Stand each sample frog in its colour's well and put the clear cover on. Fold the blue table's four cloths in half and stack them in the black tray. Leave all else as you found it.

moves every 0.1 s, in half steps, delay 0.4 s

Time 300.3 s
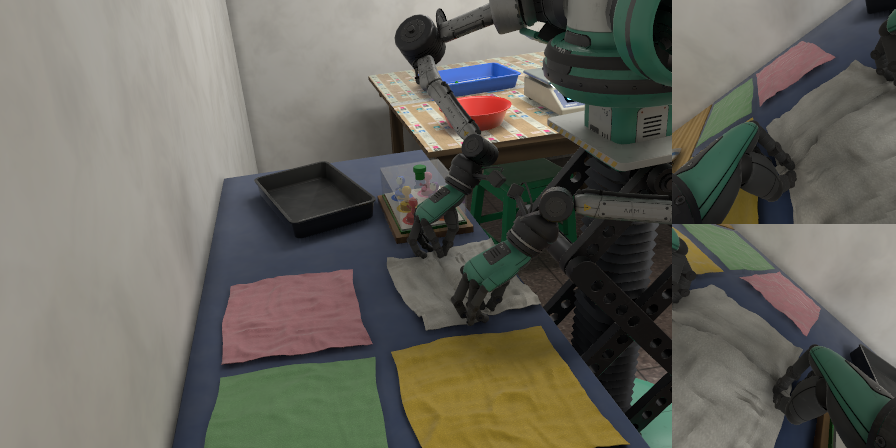C527 R536651502499600494404497474009t515534623i521543623m504573625r487551622l472553609e542560583 L547651451496600507599502515012t516469623i521456623m504429625r488449622l472417609e652598419

Rt500487501i500522499r500511499l501510499 L502506498t500510501i500476499m500497500r501488499
Rt500489500i500516498l500505499 Li500481498m500498500r500493499
Rt500490500i500516499 Lt500506501i500487499
Rt500492501i500514500l500501500 Lt500507501i500495500r500499500
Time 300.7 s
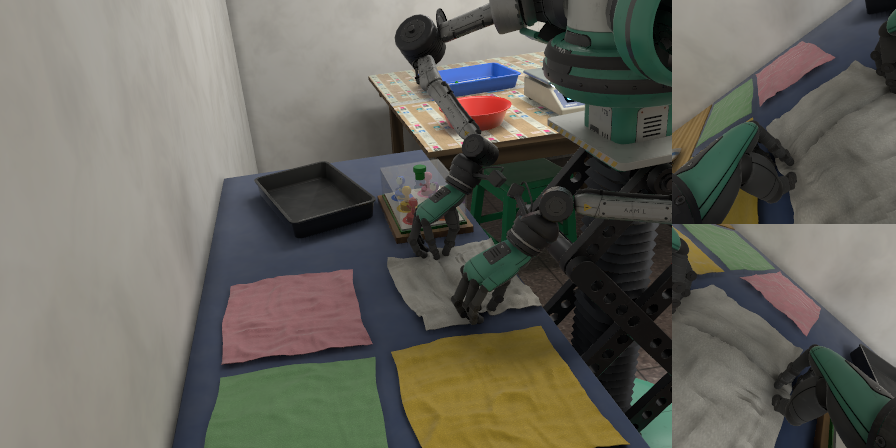C527 R537651502499600494404498474022t515528624i521557626m504574625r487568623l472568610e542560583 L548651451496600507599502515022t515474624i521446626m504428625r487436622l472422609e652598419

Rt499494501 Lt500504501i500497501
Rt500501501i500505502m500499500r500496500l500497500 Lt500497500i500502501m500500501r500503500l501503500
Rt500509499i500498501m500497499l500496500 Lt500491499i500506501m500502500
Rt501516497i500494501m500495499 Lt501486497i500509500m500504499
